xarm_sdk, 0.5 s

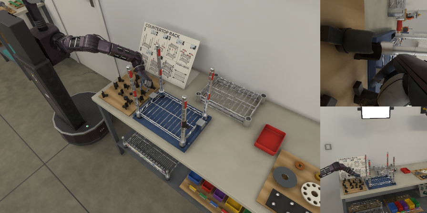R 166 -721 37, -69 -17 -70, 24 -97 0, 13, tips 12 21 105, 13 57 106, 6 36 62, -8 34 55, -18 33 50. Base. Camera -451 -1386 934, 48 43 -76, 61 -79 -6
arm.set_servo_cartesian([166.4, -720.9, 37.1, -179.9, 45.2, 13.7])
arm.set_gripper_position(141)
arm.move_thumb(12.4, 20.9, 104.5)
arm.move_index(12.8, 57.3, 105.8)
arm.move_middle(5.6, 36.5, 62.1)
arm.move_ring(-8.0, 33.5, 55.1)
arm.move_little(-17.8, 33.0, 50.3)
base.move(0.0, 0.0, 0.0)

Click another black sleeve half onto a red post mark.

arm.set_servo_cartesian([166.0, -721.3, 22.8, -180.0, 45.2, 13.7])
arm.set_gripper_position(144)
arm.move_middle(5.6, 36.4, 62.1)
arm.move_little(-17.8, 33.3, 50.1)
base.move(-0.2, -0.1, 0.0)
